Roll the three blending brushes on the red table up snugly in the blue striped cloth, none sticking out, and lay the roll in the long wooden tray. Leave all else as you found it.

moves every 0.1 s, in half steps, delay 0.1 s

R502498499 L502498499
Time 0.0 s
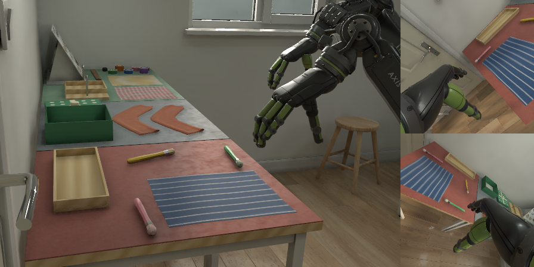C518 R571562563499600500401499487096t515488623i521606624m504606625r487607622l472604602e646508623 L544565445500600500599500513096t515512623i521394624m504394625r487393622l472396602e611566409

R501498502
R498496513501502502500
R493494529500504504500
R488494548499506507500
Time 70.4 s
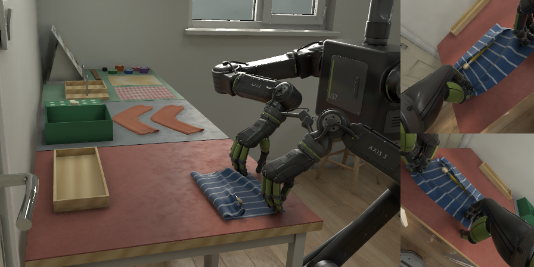C518 R540614525498600499411497455032t515523624i521570625m504569626r488570622l472572609e525568605 L548615476498600500599502512000t515461625i521450625m505452626r488453622l472451609e632590436

R517506506
R517506506
R513506507
hold
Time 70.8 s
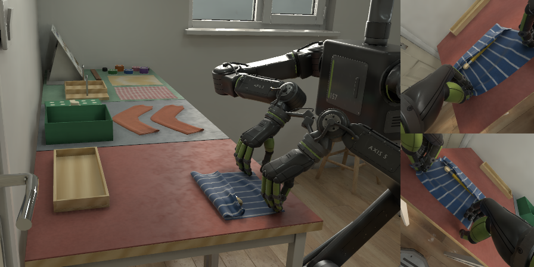C518 R543614526498600499411497455032t515523624i521570625m504569626r488570622l472572609e526569604 L548615476498600500599502512000t515461625i521450625m505452626r488453622l472451609e632590436

R505498504
R502486503t500495501e496486497
R493480499500500500500t500497500
R485482497t500504499
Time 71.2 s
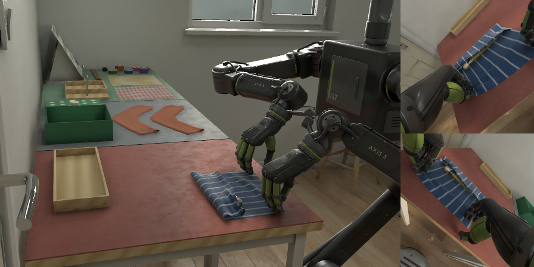C518 R543612527498600499411498455037t515518625i521570625m504569626r488570622l472572609e526568603 L548615476498600500599502512000t515461625i521450625m505452626r488453622l472451609e632591436

R476490495501500497500t500505499
R473498492
R476504495501500497500t500503500
R480508497
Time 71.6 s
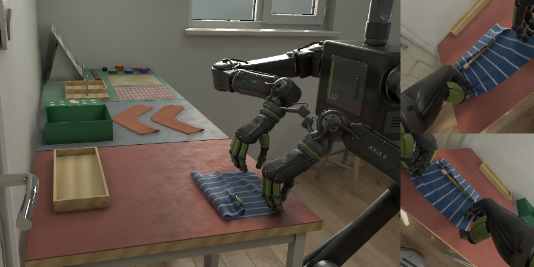C518 R539611525499600500411499455032t515522624i521570625m504569626r488570622l472572609e525566604 L548615476498600500599502512000t515461625i521450625m505452626r488453622l472451609e632591436

R490514499t500501500
R497518502
R501514502
Rm500501500
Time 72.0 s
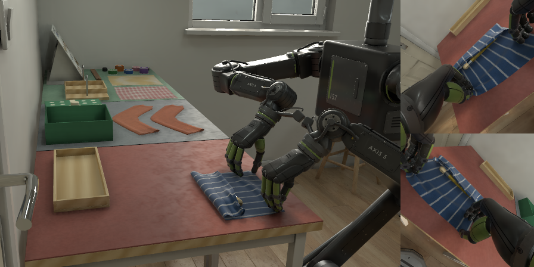C518 R537614524500600500411500455030t515524624i521569625m504569625r488570622l472572609e525567605 L548615476498600500599502512000t515461625i521450625m505452626r488453622l472451609e632591436

hold
hold
R498506501501500497500t500504500i500496500m500495500r500495500l500495500
R498506501503500496500
R498506501t500504500i500496500m500495500r500494500l500495500
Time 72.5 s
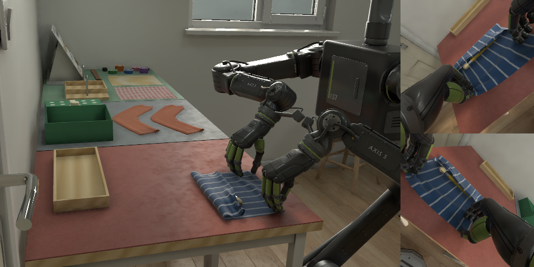C518 R536614524500600500411500455027t515525624i521568625m504567625r488568622l472569609e525567605 L548615476498600500599502512000t515461625i521450625m505452626r488453622l472451609e632591436

R498508501t500504500i500496500m500495500r500494500l500495500
R497508502t500504500i500496500m500495500r500494500l500495500
Rt500504500i500496500m500495500r500494500l501495500
R498506501t500504500i500496500m500495500r500494500l501495500
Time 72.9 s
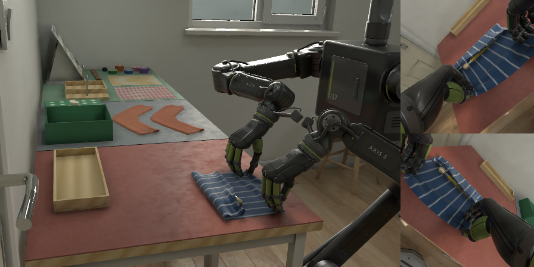C518 R535614524501600500411501455017t515530624i521563625m504561625r488560622l472563609e525567605 L548615476498600500599502512000t515461625i521450625m505452626r488453622l472451609e632591436

R497506502t500504500i500496500m500495500r500494500l500495500
R497506502t500504500i500497500m500495500r500494500l500495500
R497506502t500504500i500497500m500495500r500494500l500495500
R497506502t500505500i500497500m500495500r500494500l500495500
